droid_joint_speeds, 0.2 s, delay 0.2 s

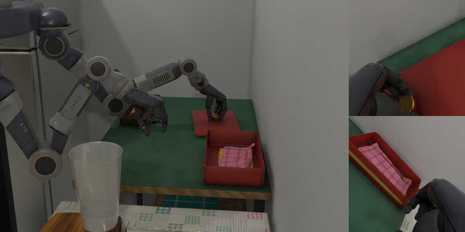R joints -20 33 -6 111 -9 -97 5, 509 -45 141, 21 -4 -98, 95 26 19, 17, tips 15 25 124, 15 69 125, 7 44 74, -10 40 66, -21 39 60. L joints 26 46 -5 66 2 -75 3, 626 425 30, 0 0 -100, -92 -40 0, 20, tips 14 -27 126, 22 -64 126, 4 -61 127, -12 -56 122, -28 -58 109. Torso joints 512. Base. Camera 815 -1191 590, -20 92 -32, 98 21 0

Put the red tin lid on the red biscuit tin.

[0.00, 0.00, 0.00, 0.00, 0.00, 0.00, 0.00, 0.83, 0.000, 0.000, 0.000, 0.000, 0.000, 0.000, 0.000, 0.000, 0.000, 0.000, 0.000, 0.000, 0.000, 0.000, 0.000, -0.02, 0.18, 0.01, 0.08, 0.00, -0.26, 0.01, 0.95, 0.000, 0.000, 0.000, 0.000, 0.000, 0.000, 0.000, 0.000, 0.000, 0.000, 0.000, 0.000, 0.000, 0.000, 0.000, 0.000, 0.000, 0.000, 0.00]
